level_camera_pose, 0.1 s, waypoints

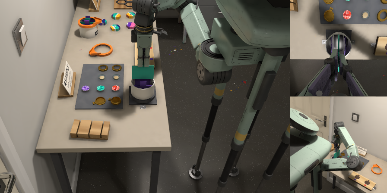R 11 702 944, 0 100 0, -4 0 100, 2. Base. Camera 886, 2 69 73, 100 -2 0
R503675486500600500496500600002 B500500500

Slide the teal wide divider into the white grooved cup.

R503679486500600500496500600000
